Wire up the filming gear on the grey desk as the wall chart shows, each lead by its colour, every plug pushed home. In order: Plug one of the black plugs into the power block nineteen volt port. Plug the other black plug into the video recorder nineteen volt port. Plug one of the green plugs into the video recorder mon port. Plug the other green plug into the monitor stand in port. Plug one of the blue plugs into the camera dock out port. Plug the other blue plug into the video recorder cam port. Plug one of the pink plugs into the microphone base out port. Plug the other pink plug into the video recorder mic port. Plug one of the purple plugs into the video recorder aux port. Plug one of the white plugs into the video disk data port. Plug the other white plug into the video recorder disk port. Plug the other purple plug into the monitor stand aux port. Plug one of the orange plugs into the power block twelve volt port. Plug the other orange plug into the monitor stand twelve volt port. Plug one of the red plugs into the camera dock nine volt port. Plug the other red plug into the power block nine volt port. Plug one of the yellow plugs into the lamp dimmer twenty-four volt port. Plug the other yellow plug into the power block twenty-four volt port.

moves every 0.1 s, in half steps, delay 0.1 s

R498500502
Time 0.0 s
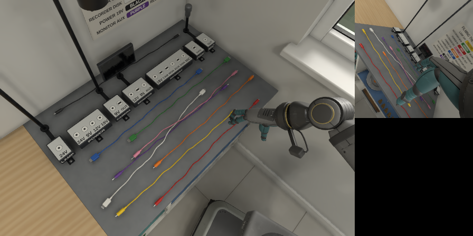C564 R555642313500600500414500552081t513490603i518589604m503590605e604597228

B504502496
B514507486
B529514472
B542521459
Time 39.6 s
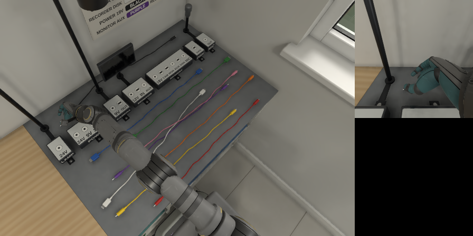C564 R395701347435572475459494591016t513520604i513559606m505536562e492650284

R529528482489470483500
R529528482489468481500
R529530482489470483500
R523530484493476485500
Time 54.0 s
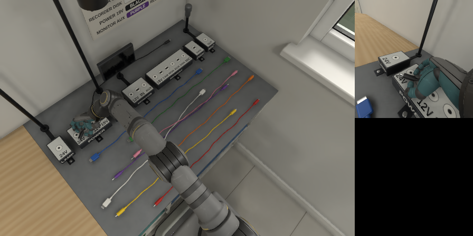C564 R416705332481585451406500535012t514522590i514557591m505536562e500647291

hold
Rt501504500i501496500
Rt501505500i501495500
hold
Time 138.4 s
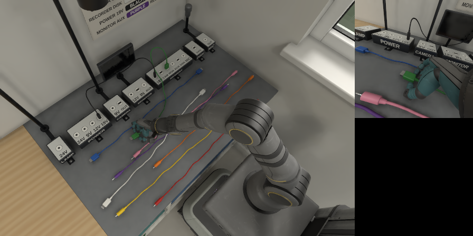C564 R468714335458585468439500579014t514520590i514557592m506537562e545614305

Ri501495500
Rt501502500i501495500
Rt501502500i501495500
Rt500500499i500499499
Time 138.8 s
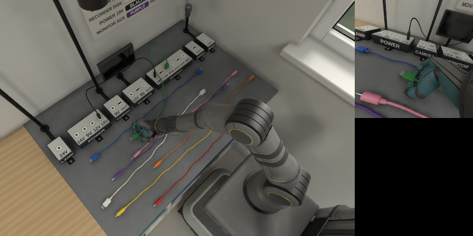C564 R468714335458585468439500579009t514523590i515553592m506537562e545614305

Rt500502499i500497498m500500498
Rm500500497
R500498500t500504499i501496498
R500492500m500500497
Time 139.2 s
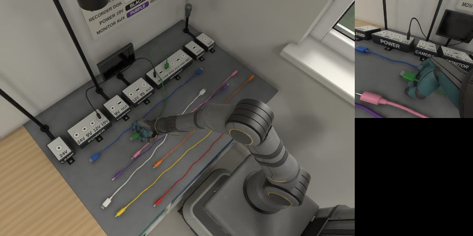C564 R468714335458585468439500579009t515523590i515552591m506537560e545614305

R502486500m500500497
R502472500
R502458502
R500432502m500500497
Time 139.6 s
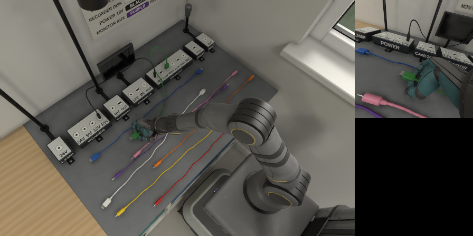C564 R468712335458585468439500580008t515524590i515553592m506537557e546613305

R500412500e558460499
R500406500e566460503
R502412500e563468509
R502434502e551480512
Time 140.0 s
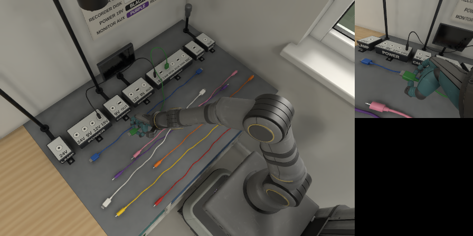C564 R468700335458585468439500579008t515524590i515553592m506537554e553608305

R500456504e535488511
R500476502e519496508
Re510498505
hold
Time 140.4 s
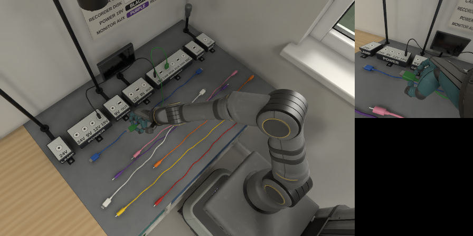C564 R468693335458585468439500579008t515524590i515553592m506537554e560605306

hold
hold
R502488506502496500500t500505498i501493497
R501474510506494502500t501512494i502486493m500500501
R503458518514488505500t502520489i504480487
